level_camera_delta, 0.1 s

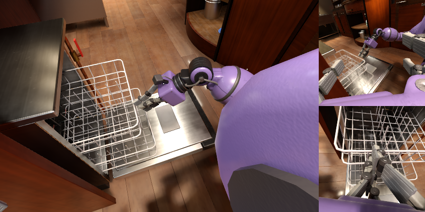R -85 501 374, -79 62 -4, -5 0 100, 0. L -175 257 -4, 50 14 85, 87 -6 -50, 128. Camera 1011, -4 80 59, 100 4 0

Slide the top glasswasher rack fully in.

R463500489500500500500 L500500500500500500500
